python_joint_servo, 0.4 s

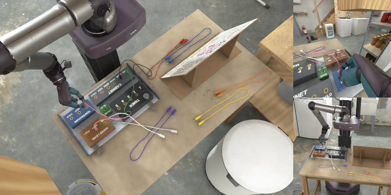R joints 82 79 -23 119 -77 -77 34, 149 -231 72, 43 39 -81, 72 -69 5, 0, tips 14 37 123, 16 60 126, 6 45 64, -10 43 57, -22 41 52. Torso joints 866. Base. Camera 696 -234 1149, -33 21 -92, 63 77 -5
arm.servo_j([1.436, 1.385, -0.406, 2.083, -1.341, -1.351, 0.592])
arm.gripper.move(0.000)
arm.move_thumb(0.014, 0.037, 0.123)
arm.move_index(0.016, 0.060, 0.126)
arm.move_middle(0.006, 0.045, 0.064)
arm.move_ring(-0.010, 0.043, 0.057)
arm.move_little(-0.022, 0.041, 0.052)
torso.move(0.866)
base.move(0.000, 0.000, 0.000)

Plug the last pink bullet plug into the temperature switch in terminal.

arm.servo_j([1.450, 1.428, -0.392, 2.044, -1.331, -1.352, 0.598])
arm.move_thumb(0.015, 0.043, 0.122)
arm.move_index(0.017, 0.053, 0.124)
arm.move_little(-0.021, 0.041, 0.052)
